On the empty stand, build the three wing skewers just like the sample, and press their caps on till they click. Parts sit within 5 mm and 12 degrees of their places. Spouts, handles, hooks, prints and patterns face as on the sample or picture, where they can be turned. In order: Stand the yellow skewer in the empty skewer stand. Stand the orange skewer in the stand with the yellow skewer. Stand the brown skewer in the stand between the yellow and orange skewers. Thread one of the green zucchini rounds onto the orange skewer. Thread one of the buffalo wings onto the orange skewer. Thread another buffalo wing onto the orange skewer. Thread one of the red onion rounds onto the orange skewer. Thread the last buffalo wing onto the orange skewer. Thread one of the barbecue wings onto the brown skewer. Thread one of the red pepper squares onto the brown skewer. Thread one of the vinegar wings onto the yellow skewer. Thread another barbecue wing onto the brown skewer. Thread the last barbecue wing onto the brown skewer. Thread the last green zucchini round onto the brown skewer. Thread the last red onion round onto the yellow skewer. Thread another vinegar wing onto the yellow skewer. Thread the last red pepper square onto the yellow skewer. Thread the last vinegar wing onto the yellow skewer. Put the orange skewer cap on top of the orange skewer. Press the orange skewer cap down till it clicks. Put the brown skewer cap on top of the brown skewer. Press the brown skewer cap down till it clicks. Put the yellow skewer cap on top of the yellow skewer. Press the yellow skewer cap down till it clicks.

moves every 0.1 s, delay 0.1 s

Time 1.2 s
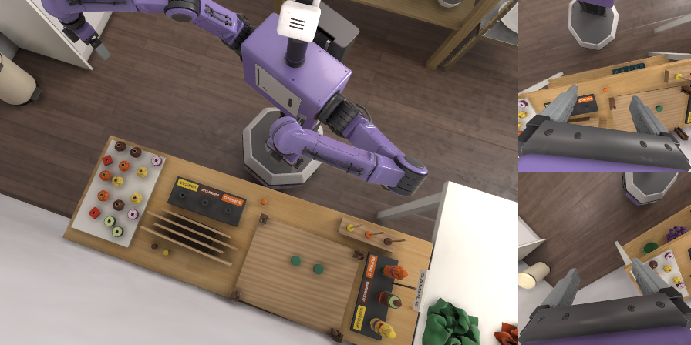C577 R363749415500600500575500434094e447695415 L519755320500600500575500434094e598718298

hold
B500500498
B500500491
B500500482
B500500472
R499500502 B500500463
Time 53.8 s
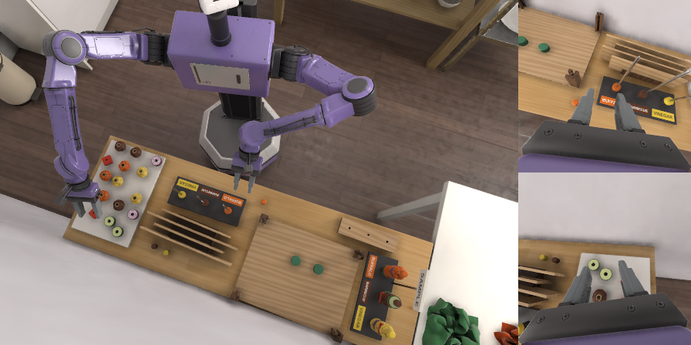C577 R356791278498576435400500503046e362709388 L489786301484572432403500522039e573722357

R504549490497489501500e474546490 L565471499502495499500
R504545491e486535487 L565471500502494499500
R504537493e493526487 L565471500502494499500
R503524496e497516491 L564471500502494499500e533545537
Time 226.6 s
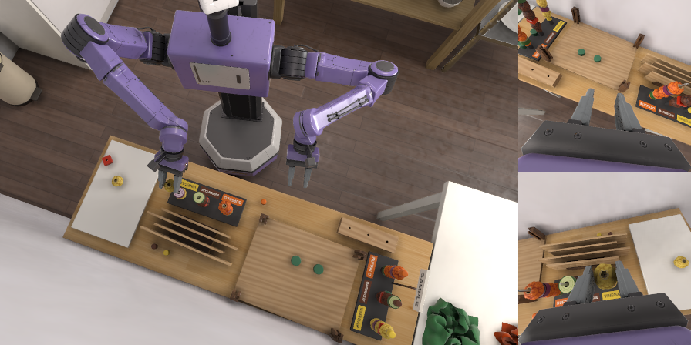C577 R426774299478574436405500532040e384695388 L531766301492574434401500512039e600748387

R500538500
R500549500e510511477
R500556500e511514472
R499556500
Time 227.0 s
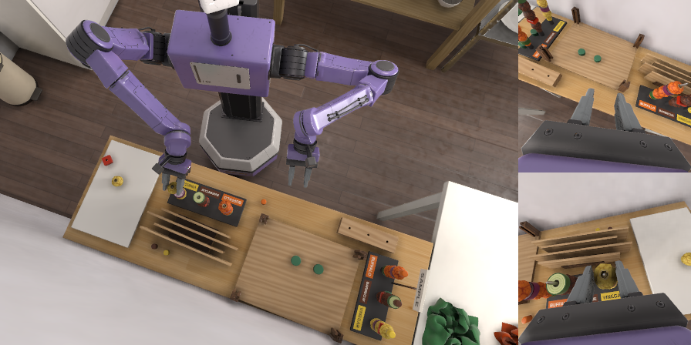C577 R426785299478574436405500533040e387697383 L531766302492574433401500512039e600748387

R500546500501500499500
R500534501
R500520501
R500511501
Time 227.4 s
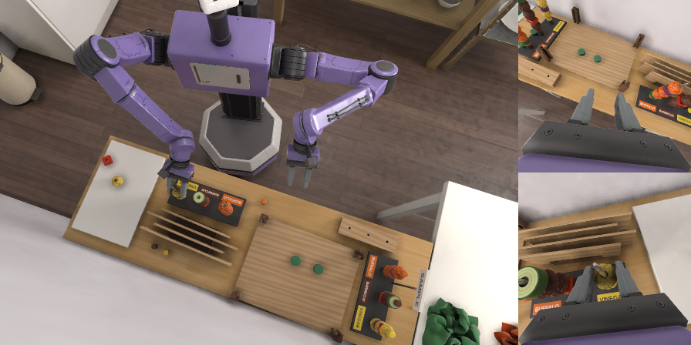C577 R426798299478574436405500533040e391701376 L531766301492574434401500512039e600748387

hold
hold
hold
R500500499500500500500
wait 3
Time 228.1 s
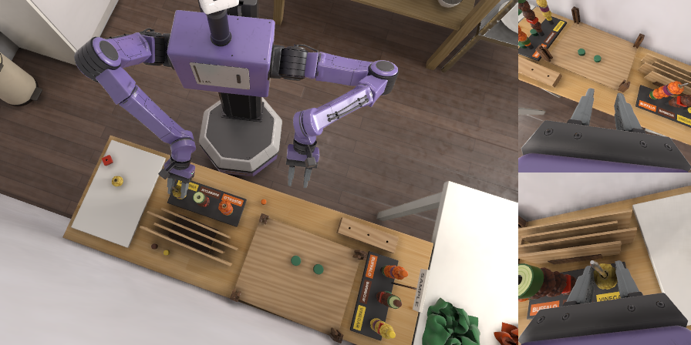C577 R426799299478574436405500533040e392702375 L531766301492574434401500512039e600748387

R500500500
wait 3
R500500500500500500510
R500500500500500500509
hold
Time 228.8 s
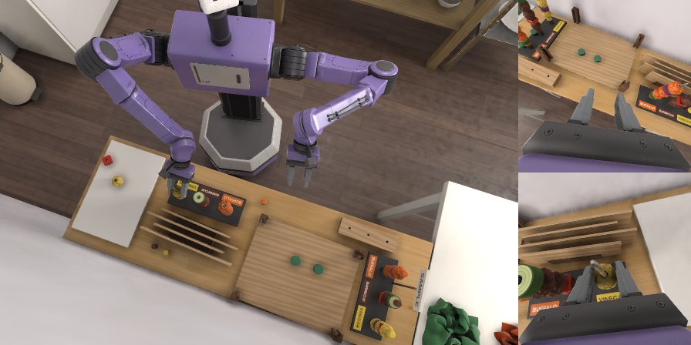C577 R426799299478574436405500533043e392701375 L531766301492574434401500512039e600748387

hold
R500498501
R502489506501500500500
R503477512
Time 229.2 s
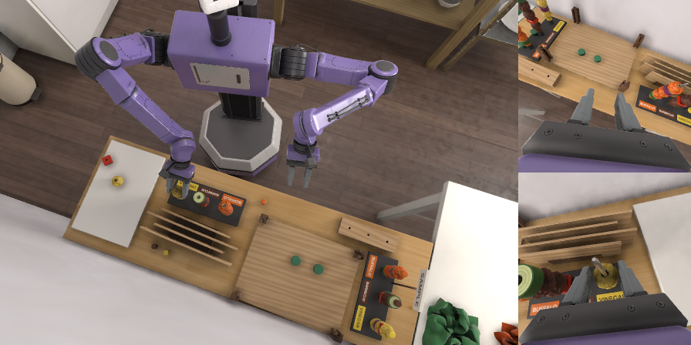C577 R426799299478574436405500533049e392701375 L531766301492574434401500512039e600748387

R503461520
R499452526500501500500e483480540
R488456528500504499500
R474469528500507500500e469493534
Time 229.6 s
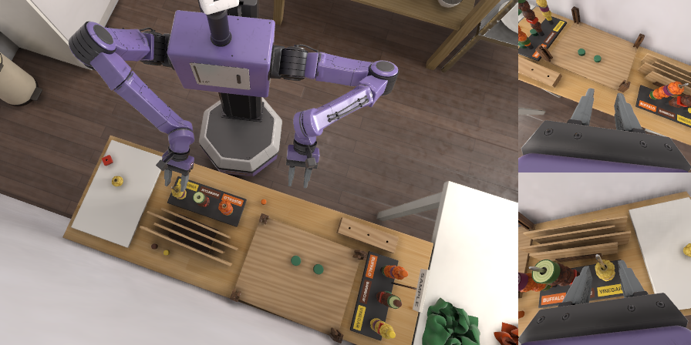C577 R426787305478574437406500533049e390696383 L531766301492574434401500512039e600748387

R458489525501513500500e460506522
R447505523501517500500e458513513
R438516522501520500500e464514511
R434522522500520500500e471510514
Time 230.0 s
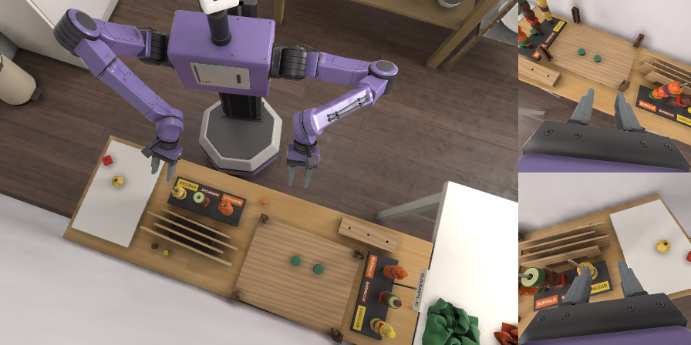C577 R414783313470574440411500545049e378696392 L531766301492574434401500512039e600748387

R432524523500520501500e475508516
R432524523500519501500e477509516
R432525523500520501500e477509515
R431525523500520500500
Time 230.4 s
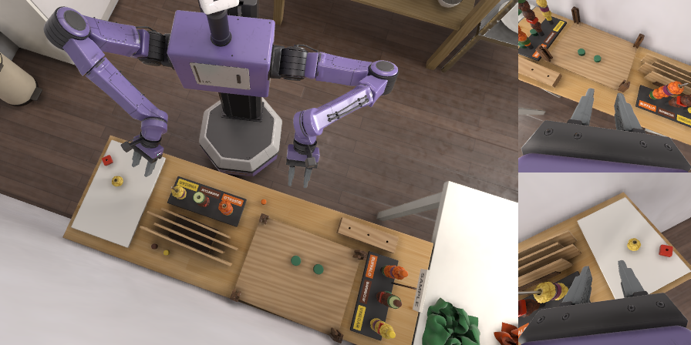C577 R393790320458574448422500563049e369700396 L531766301492574434401500512039e600748387

R431525523500520500500
R431525524500519500500e479512516
R432525524500519501500e480513514
R434525524501519501500e487509510
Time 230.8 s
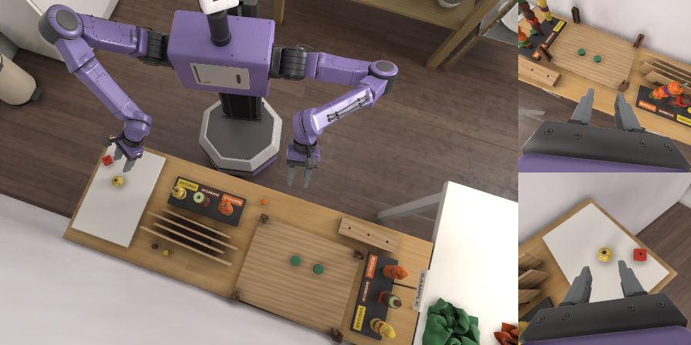C577 R371798326449575457437501577049e362703402 L531766301492574434401500512039e600748387

R440523521501518501500
R449522518500515501500
R460523515500510501500
R470524512
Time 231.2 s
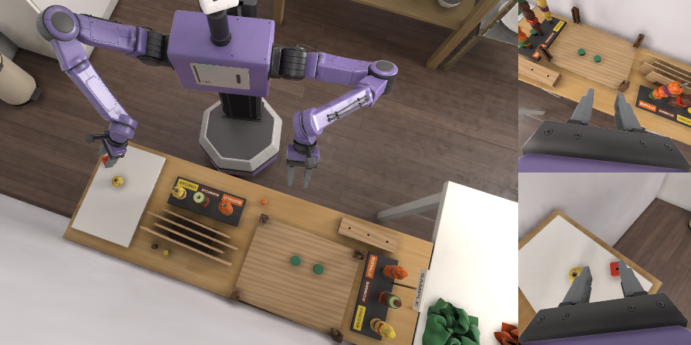C577 R353805333442574468452500588049e358706405 L531766301492574434401500512039e600748387

R481518508
R490511505500501500500
hold
hold
